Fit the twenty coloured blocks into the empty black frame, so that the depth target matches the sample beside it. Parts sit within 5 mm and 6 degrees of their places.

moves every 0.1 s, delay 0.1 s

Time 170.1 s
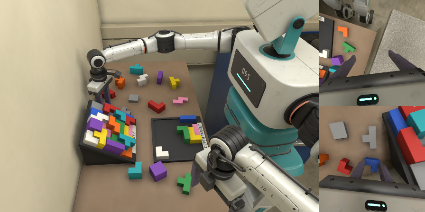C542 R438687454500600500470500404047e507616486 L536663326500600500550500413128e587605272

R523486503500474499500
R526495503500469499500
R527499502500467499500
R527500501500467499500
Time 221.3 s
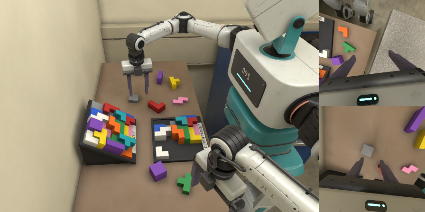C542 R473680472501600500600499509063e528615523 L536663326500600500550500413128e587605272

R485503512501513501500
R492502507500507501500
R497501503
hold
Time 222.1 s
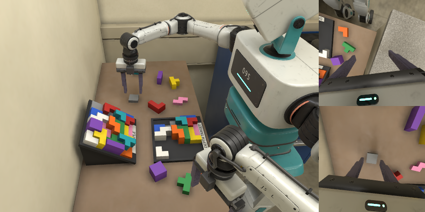C542 R469686476500600500600500496063e528616522 L536663326500600500550500413128e587605272

R500522500
R500518500
R500511500
R500505500
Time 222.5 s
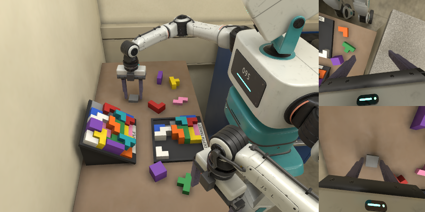C542 R469692476500600500600500496063e528618522 L536663326500600500550500413128e587605272

R500502500
R500500500
R500500500500500500476
R500499500
hold
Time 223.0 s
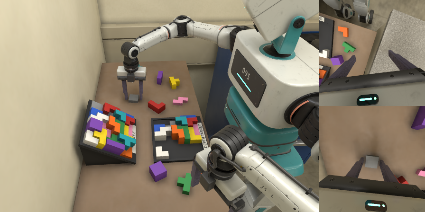C542 R469693476500600500600500496063e528618522 L536663326500600500550500413128e587605272

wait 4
R500500500500500500490
hold
hold
R501489499
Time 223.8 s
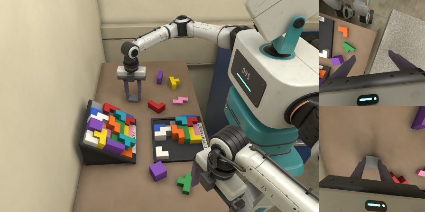C542 R469693476500600500600500496046e528618522 L536663326500600500550500413128e587605272

R502476496
R509469488
R516470478500499499500
R523480468500497499500
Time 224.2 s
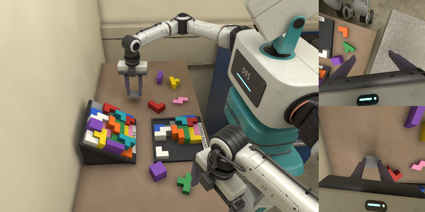C542 R474679468500600500600500497046e527615522 L536663326500600500550500413128e587605272

R528492461500496499500
R530498458500497500500e489500488
R530500458500497499500e487498486
R530500458500497499500
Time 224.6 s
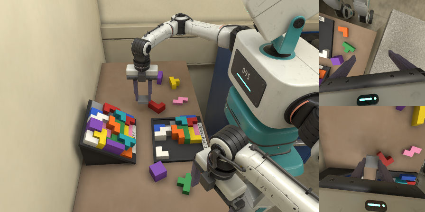C542 R485678452500600500600500502046e523614517 L536663326500600500550500413128e587605272

R530500458500497499500
R527503462499497500500
R523505468499497500500
R516506478
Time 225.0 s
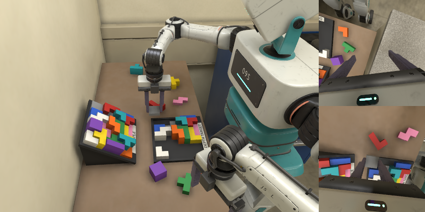C542 R498679436499600500600501506046e516616508 L536663326500600500550500413128e587605272

R510507486500499499500
R505506493
R501504499
hold
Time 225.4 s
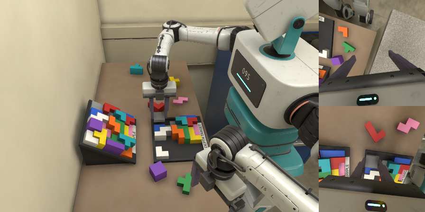C542 R500682432500600500600500507046e515618505 L536663326500600500550500413128e587605272

hold
hold
R500504500
R500507500
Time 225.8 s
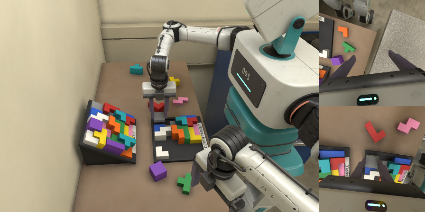C542 R500683432500600500600500507046e515618506 L536663326500600500550500413128e587605272

R500509500
R500509499
R500509499
R500510500
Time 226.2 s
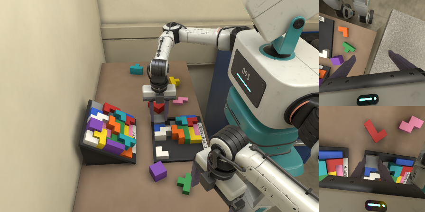C542 R500687432500600500600500507046e515620505 L536663326500600500550500413128e587605272

R500510500
R500509500
R500507500
R500505500
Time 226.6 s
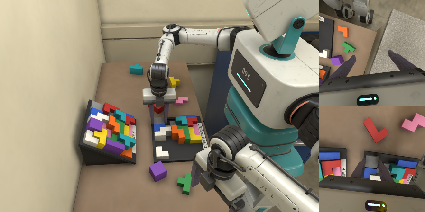C542 R500691432500600500600500507046e516622505 L536663326500600500550500413128e587605272

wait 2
R500501500500500500514
R500501500500499500509
hold
R500501500500500499500
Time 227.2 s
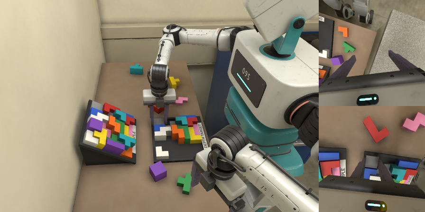C542 R500691432500600500600500508046e516622505 L536663326500600500550500413128e587605272

hold
R500500500
R500497500
R500488499
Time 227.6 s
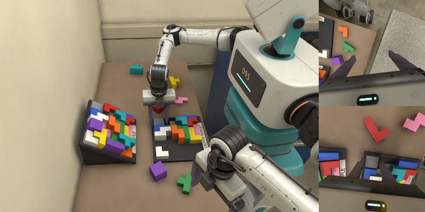C542 R500691432501600500600499508055e516622505 L536663326500600500550500413128e587605272

R500478495500499500500
R500475484500497500500
R499478472500495500500
R499487461501492500500e483493464
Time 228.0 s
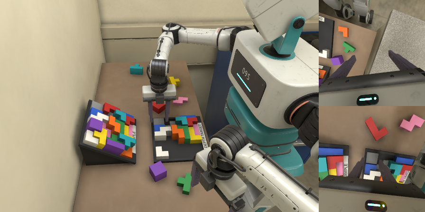C542 R500681425501600500599499512055e512619499 L536663326500600500550500413128e587605272

R499496454500491500504e483495455
R499500451500491500500
R499500451500490501506
R499499451499490501500
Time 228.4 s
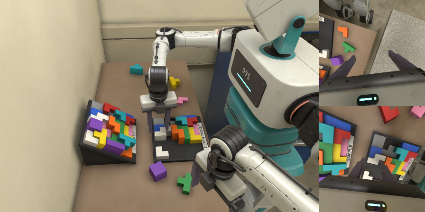C542 R500680406501600501597499524055e506617478 L536663326500600500550500413128e587605272

R500500451499490500506
R499500451499490501500
R499501452499491501500
R499501456499492501500
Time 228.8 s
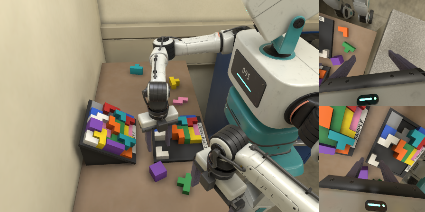C542 R500680385501600501592499539063e506617456 L536663326500600500550500413128e587605272

R498501463499493501500e506494464
R498502474499495501500e506497475
R499502484499497501500e504500486
R500502493
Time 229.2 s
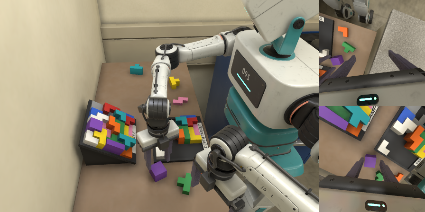C542 R500680370500600501588499548063e508616444 L536663326500600500550500413128e587605272

hold
hold
hold
R500510499500499500500
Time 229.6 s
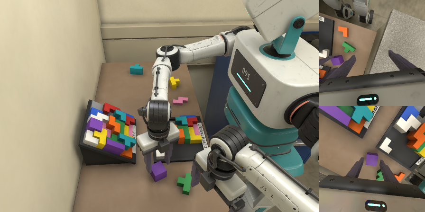C542 R499681369500600500588500548063e508616444 L536663326500600500550500413128e587605272

R500520499
R500520499
R499515500
R500507500
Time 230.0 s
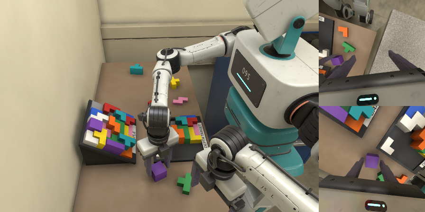C542 R499688369500600500587500549063e509620443 L536663326500600500550500413128e587605272

hold
hold
R500500500500500500476
hold
hold
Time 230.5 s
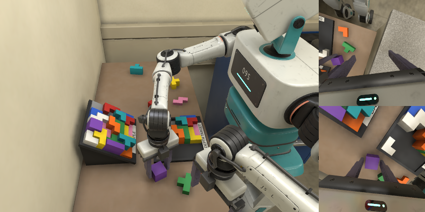C542 R499689369500600500587500549063e509620443 L536663326500600500550500413128e587605272

hold
hold
hold
hold
R500500500500500500490
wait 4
R500489501
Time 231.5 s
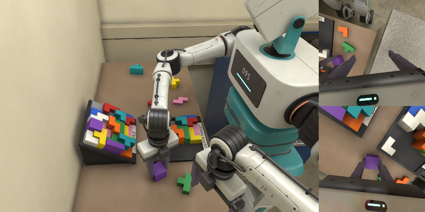C542 R499689369500600500587500549046e509620443 L536663326500600500550500413128e587605272

R500476503500501500500
R501467511500505500500
R502466521500508500500
R502476532500511499500e492488531
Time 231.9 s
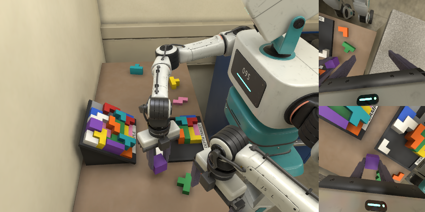C542 R500676374499600499590501543046e507615449 L536663326500600500550500413128e587605272

R503489539501514499500
R504496541501516499500
R504499540500515499500
R504501537500514499500
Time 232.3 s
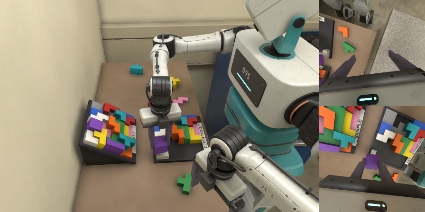C542 R501673391499600499598501522046e505614466 L536663326500600500550500413128e587605272

R504501532501512499500
R502500522501508499500
R501500513501505500500
R501502506
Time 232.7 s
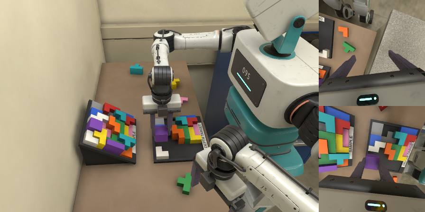C542 R502673402500600500600500508046e505615476 L536663326500600500550500413128e587605272

hold
R500501500
hold
hold
R500509500
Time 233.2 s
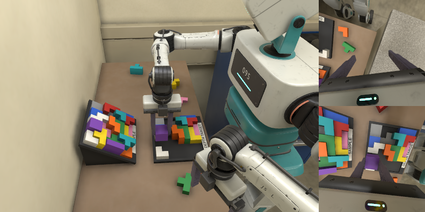C542 R502674402500600500600500508046e505616477 L536663326500600500550500413128e587605272

R500516500
R500515500
R500511500
R500511500
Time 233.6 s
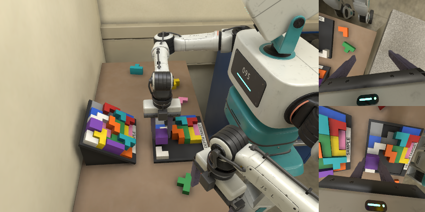C542 R502680402500600500600500508046e506619477 L536663326500600500550500413128e587605272

R500514500
R500515500e501505502
R500514500e501504501
R500510500e500502499
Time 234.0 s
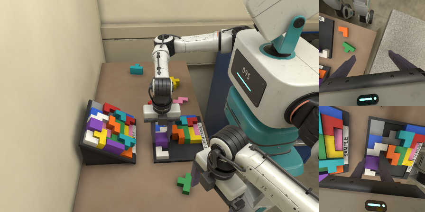C542 R502686402500600500600500508046e506621477 L536663326500600500550500413128e587605272

R500505500e500502500
hold
R500501500
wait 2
R500501500500500500515
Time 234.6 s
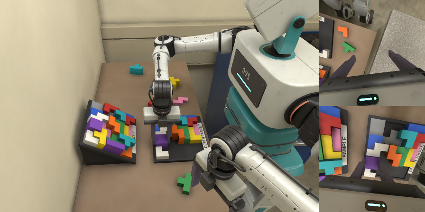C542 R502688402500600500600500508046e506622477 L536663326500600500550500413128e587605272

R500501500500500500509
hold
hold
R500494500
R500484500
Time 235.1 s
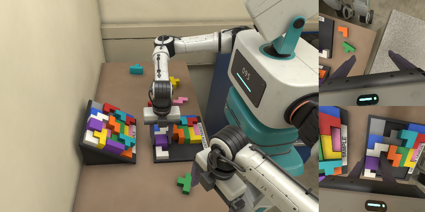C542 R502688402500600500600500508055e506621477 L536663326500600500550500413128e587605272

R500481502500499500500
R500484507500497500500
R500490518500493500500
R499496531500488500500
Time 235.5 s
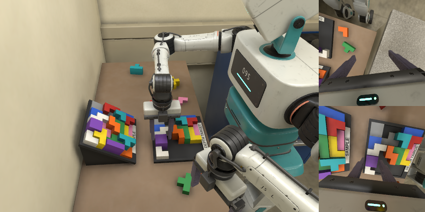C542 R502680404500600500599500511055e506618481 L536663326500600500550500413128e587605272

R499499540500485500503
R499501545500483499500
R499501547501482499504
R499500548501481500500e520495542
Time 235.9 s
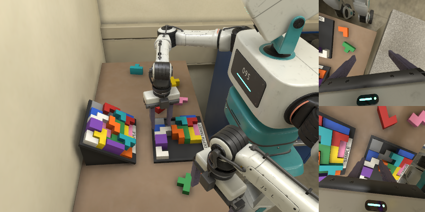C542 R502680423500600499594500535055e512618500 L536663326500600500550500413128e587605272

R499500548500481500506e524494542
R500500547500482500500e527493541
R500501545501483500500
R499501540501484500500
